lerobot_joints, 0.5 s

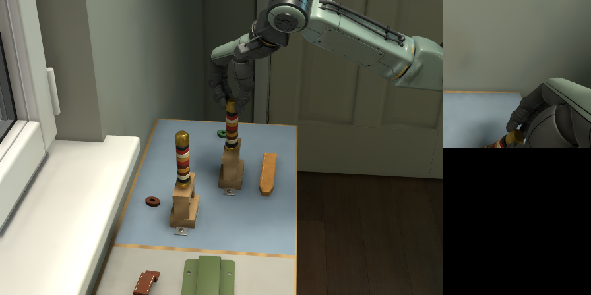R joints -26 -2 118 -27 -91 44, 510 120 185, 0 0 -100, 91 -41 0, 15, tips 17 38 147, 31 70 150, 6 74 150, -14 52 67. Torso joints 772. Camera 33 1152 813, 37 -76 -54, -90 -43 0
{"j1.pos": -26.0, "j2.pos": -2.2, "j3.pos": 118.4, "j4.pos": -27.4, "j5.pos": -90.5, "j6.pos": 43.6, "grip.pos": 13, "thumb_x.pos": 16.9, "thumb_y.pos": 38.4, "thumb_z.pos": 147.5, "index_x.pos": 30.9, "index_y.pos": 70.0, "index_z.pos": 149.6, "middle_x.pos": 6.2, "middle_y.pos": 74.2, "middle_z.pos": 149.7, "ring_x.pos": -13.5, "ring_y.pos": 51.9, "ring_z.pos": 66.8, "t1.pos": 772.1}

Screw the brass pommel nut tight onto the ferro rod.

{"j1.pos": -24.6, "j2.pos": -3.1, "j3.pos": 119.5, "j4.pos": -24.5, "j5.pos": -87.9, "j6.pos": 37.8, "grip.pos": 14, "thumb_x.pos": 16.9, "thumb_y.pos": 37.3, "thumb_z.pos": 147.5, "index_x.pos": 30.4, "index_y.pos": 71.0, "index_z.pos": 149.7, "middle_x.pos": 5.9, "middle_y.pos": 75.3, "middle_z.pos": 149.8, "ring_x.pos": -13.5, "ring_y.pos": 52.0, "ring_z.pos": 66.7, "t1.pos": 772.2}
